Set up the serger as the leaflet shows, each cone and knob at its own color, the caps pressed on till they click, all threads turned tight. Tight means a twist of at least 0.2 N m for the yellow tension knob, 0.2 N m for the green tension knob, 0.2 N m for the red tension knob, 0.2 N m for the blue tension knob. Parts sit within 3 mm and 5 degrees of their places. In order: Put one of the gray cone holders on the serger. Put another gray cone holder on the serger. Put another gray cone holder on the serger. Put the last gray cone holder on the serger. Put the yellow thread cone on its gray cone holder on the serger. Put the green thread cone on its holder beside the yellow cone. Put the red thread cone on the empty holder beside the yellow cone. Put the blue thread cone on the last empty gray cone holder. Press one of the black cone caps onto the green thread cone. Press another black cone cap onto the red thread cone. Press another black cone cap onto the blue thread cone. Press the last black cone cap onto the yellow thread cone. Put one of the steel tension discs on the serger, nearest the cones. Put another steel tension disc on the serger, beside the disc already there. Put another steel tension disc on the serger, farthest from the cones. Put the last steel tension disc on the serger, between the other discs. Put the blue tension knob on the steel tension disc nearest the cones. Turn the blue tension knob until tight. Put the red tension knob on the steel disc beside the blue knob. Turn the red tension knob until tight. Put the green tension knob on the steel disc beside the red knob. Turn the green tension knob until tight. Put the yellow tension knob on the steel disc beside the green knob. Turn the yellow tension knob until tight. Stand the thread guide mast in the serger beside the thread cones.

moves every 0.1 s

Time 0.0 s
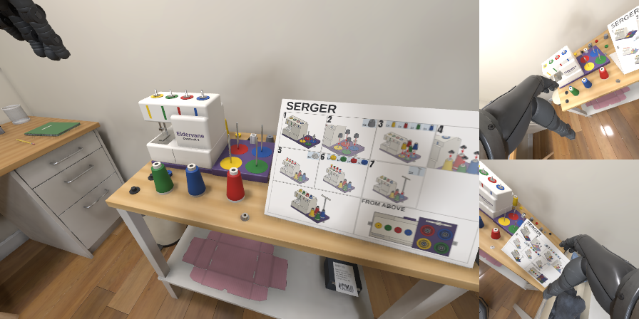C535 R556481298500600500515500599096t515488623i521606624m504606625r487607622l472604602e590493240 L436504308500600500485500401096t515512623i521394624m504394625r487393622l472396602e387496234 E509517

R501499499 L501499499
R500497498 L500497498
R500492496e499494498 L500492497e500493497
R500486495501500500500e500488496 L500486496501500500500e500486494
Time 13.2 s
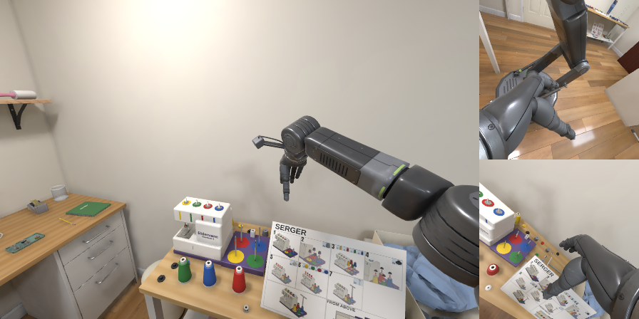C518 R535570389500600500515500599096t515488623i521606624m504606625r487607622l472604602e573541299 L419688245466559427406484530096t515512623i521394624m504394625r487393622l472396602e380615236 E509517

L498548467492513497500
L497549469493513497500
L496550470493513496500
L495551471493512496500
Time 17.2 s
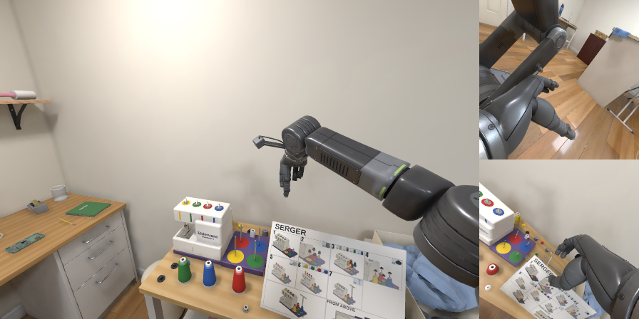C518 R536570389500600500515500599047t515516624i524578626m506578625r490540566l478539560e573541299 L413733221445547431423503564096t515512623i521394624m504394625r487393622l472396602e419642248 E509517

Rt500509499i499493499m500495499r500500499l501500499
Rt500501500i500499500m500499500r499500500l501500500
Rt500499500r499500500
Rr500500501
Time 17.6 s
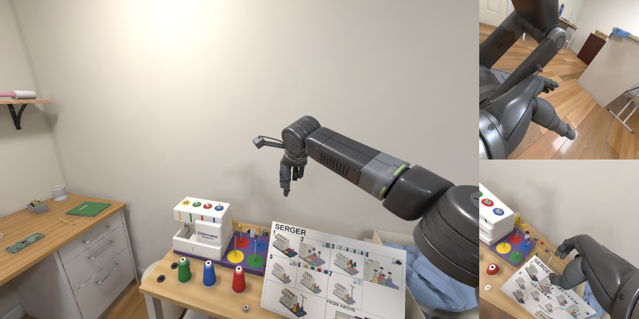C518 R536570389500600500515500599042t515518624i524575625m506576625r490540566l479539560e573541299 L413733221445547431423503564096t515512623i521394624m504394625r487393622l472396602e419642248 E509517

R503499498t500499500r501500500
R510499493500501500500
R520499486500503500500
R534499477500504500500e541497486
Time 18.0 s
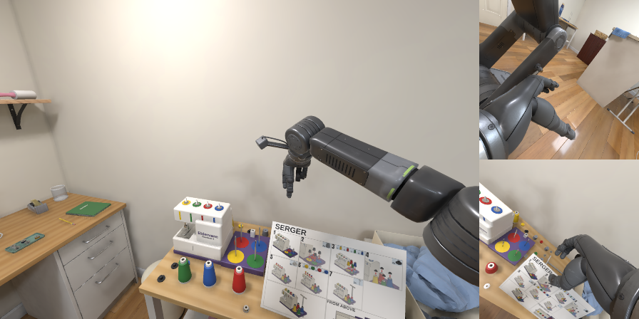C518 R539570387500600500517500599044t515517624i524576626m507576625r490540566l479539560e577541298 L413733221445547431423503564096t515512623i521394624m504394625r487393622l472396602e419642248 E509517

R545499470500506500500e550496479
R551499466500507500500
R550499465499507500500
R548499465499508500500
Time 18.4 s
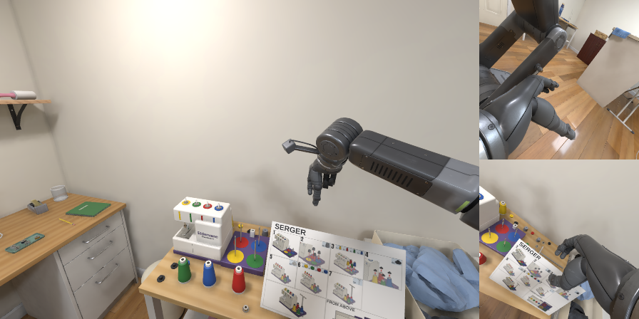C518 R556570375500600501525499597044t515517624i524576626m507576625r491540566l479539560e597541289 L413733221445547431423503564096t515512623i521394624m504394625r487393622l472396602e418642248 E509517

R548499466499508500500
R549499466500509500500e539502467
R549498466500509500500e536501465
R549499466499509500500
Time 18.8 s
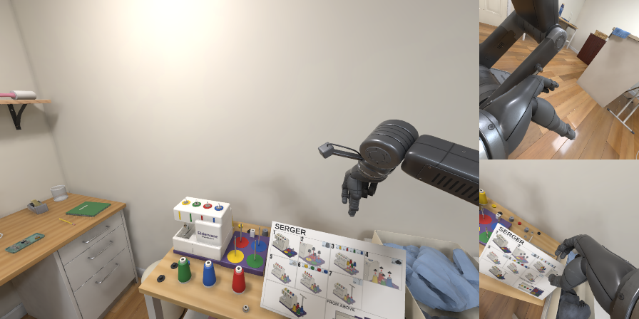C518 R576570361500600501537499593044t515517624i524576626m507576625r491540566l479539560e612542276 L413733221445547431423503564096t515512623i521394624m504394625r487393622l472396602e418642248 E509517

R548500467499509500500
R548499468499509500500
R548499467499509500500
R548499467499509500500e523507462
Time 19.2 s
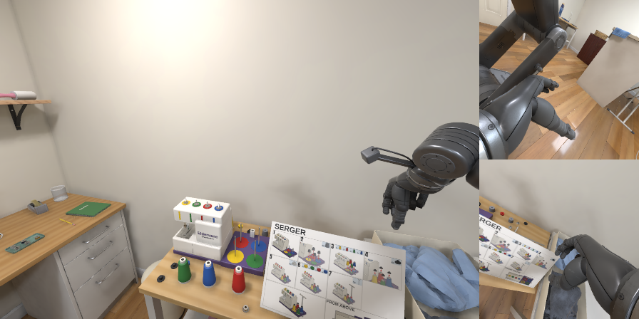C518 R595570348500600500548500588044t515517624i524576626m507576625r491540566l479539560e623545263 L413733221445547431423503564096t515512623i521394624m504394625r487393622l472396602e418642249 E509517

R548500467500509500500e521507461
R548499467500508500500
R548499467500507500500
R548499467499507500500
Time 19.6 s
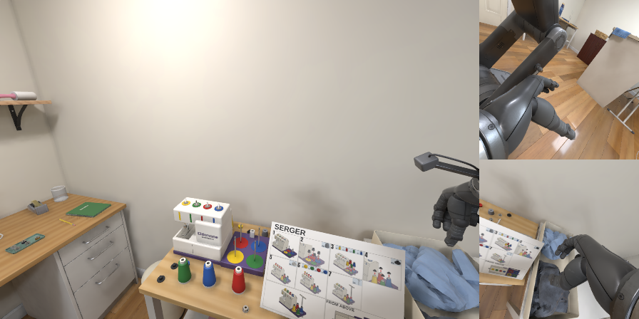C518 R613570335500600501557500582044t515517624i524576626m507576625r491540566l479539560e631549247 L413733222445547431423503564096t515512623i521394624m504394625r487393622l472396602e419642249 E509517

R546499469499506499500
R536499475499505499500
R523499484
R510500493500501500500
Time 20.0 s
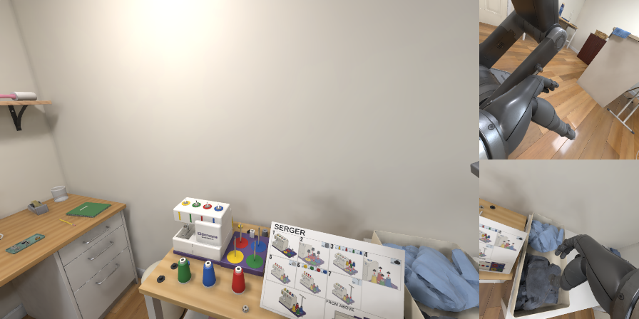C518 R628570325500600500563500578044t515517624i524576626m507576625r491540566l479539560e634553237 L413733222445547431423503564096t515512623i521394624m504394625r487393622l472396602e419642250 E509517

R503499499
hold
hold
hold
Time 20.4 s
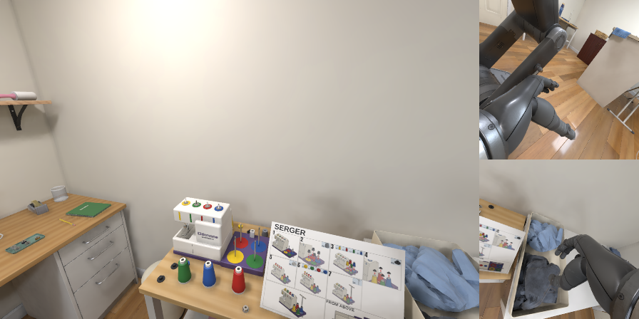C518 R629570324500600500563500578044t515517624i524576626m507576625r491540566l479539560e634554236 L413733222445547431423503564096t515512623i521394624m504394625r487393622l472396602e419642249 E509517

hold
hold
R497500502
R497500503
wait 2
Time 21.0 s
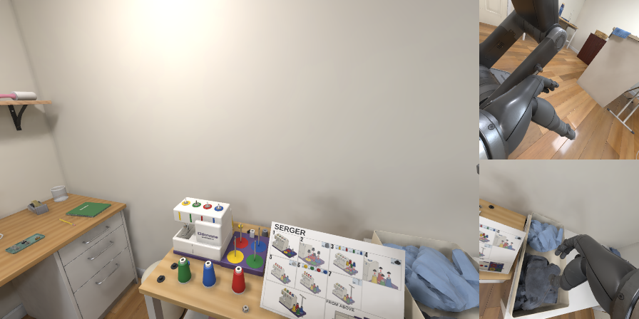C518 R629570325500600500563500578044t515517624i524576626m507576625r491540566l479539560e634553236 L413733222445547431423503564096t515512623i521394624m504394625r487393622l472396602e419642249 E509517

hold
B501500501
B504503505
B511507512
B518511520
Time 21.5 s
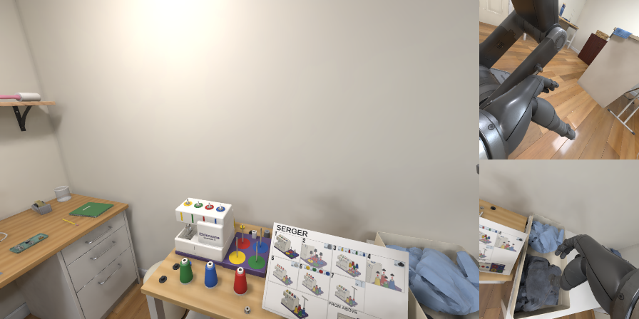C517 R629570325500600501563500578044t515517624i524576626m507576625r491540566l479539560e634554238 L412733223445547431423502564096t515512623i521394624m504394625r487393622l472396602e418642251 E509517

B525515528
B531520535
B537525542
B542528548
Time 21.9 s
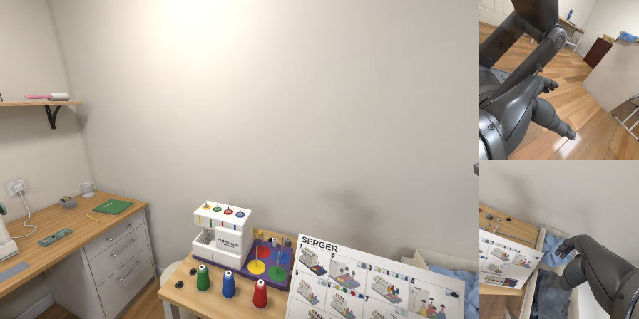C518 R628570325500600500563500578044t515517624i524576626m507576625r491540566l479539560e633553237 L412733222445547431423503564096t515512623i521394624m504394625r487393622l472396602e418642250 E509517

B547531554
B550534558
B554537562
B557539566
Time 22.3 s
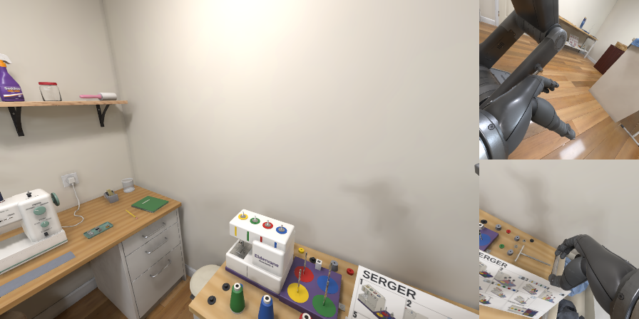C518 R628570325500600500563500578044t515517624i524576626m507576625r491540566l479539560e633553237 L412733222445547431423503564096t515512623i521394624m504394625r487393622l472396602e418642250 E509517

B559540568
B560541570
B560541569
B560542570
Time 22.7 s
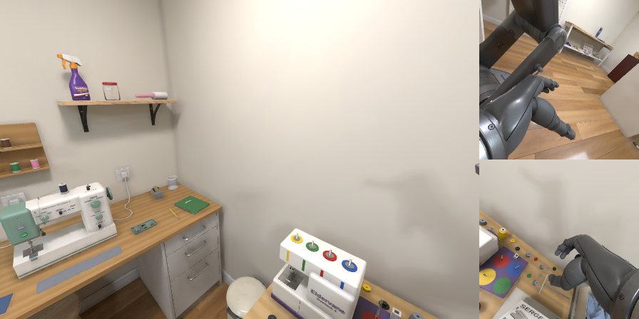C518 R628570325500600500563500578044t515517624i524576626m507576625r491540566l479539560e634553236 L412733221445547431423503564096t515512623i521394624m504394625r487393622l472396602e418642249 E509517

B559541569
B558540568
B555538564
B552536560
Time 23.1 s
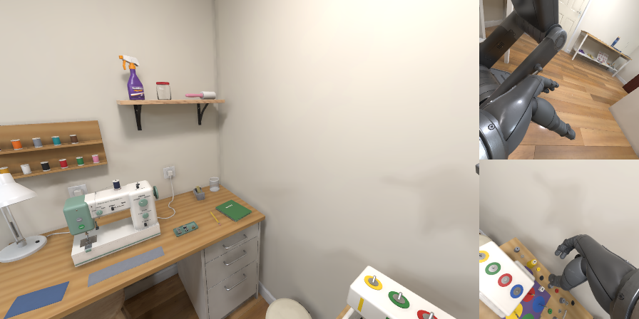C518 R629570324500600500563500578044t515517624i524576626m507576625r491540566l479539560e634553236 L412733221445547431423503564096t515512623i521394624m504394625r487393622l472396602e419642249 E509517

B548533556
B544529550
B539526545
B533521538
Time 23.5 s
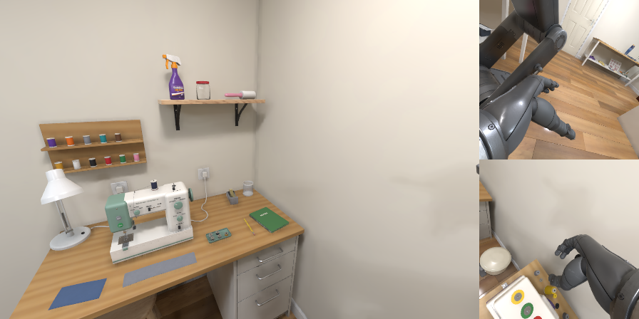C518 R629570324500600500563500578044t515517624i524576626m507576625r491540566l479539560e634553235 L413733221445547431423503564096t515512623i521394624m504394625r487393622l472396602e419642248 E509517

B527517531
B521513523
B514509516
B508505509
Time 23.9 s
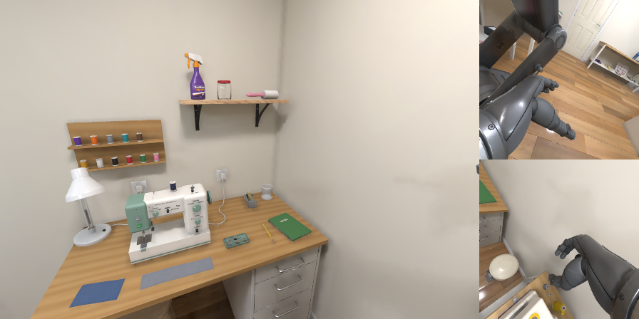C518 R629570324500600500563500578044t515517624i524576626m507576625r491540566l479539560e635553235 L413733221445547431423503564096t515512623i521394624m504394625r487393622l472396602e419642248 E509517

hold
hold
hold
hold
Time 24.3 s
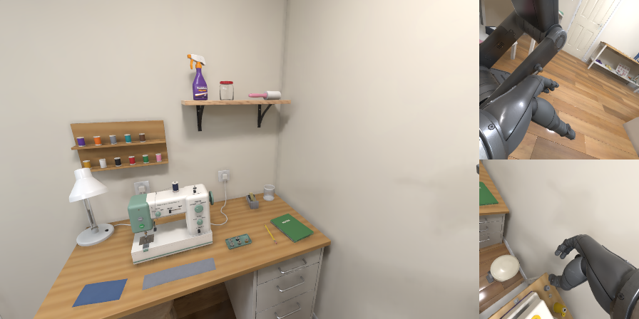C518 R629570325500600500563500578044t515517624i524576626m507576625r491540566l479539560e634553236 L413733222445547431423503564096t515512623i521394624m504394625r487393622l472396602e419642250 E509517

hold
hold
R500499501 B500500501
R502499498500501500500 B499499504
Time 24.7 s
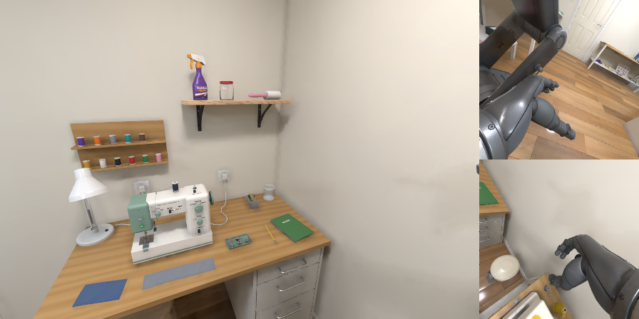C518 R629570325500600500563500578044t515517624i524576626m507576625r491540566l479539560e634554236 L413733221445547431423503564096t515512623i521394624m504394625r487393622l472396602e419642249 E509517

R504499496500502500500 B497498508
R506499493500503500500 B495498512
R508499491500503500500 B494497515
R509499489500504500500 B494497518
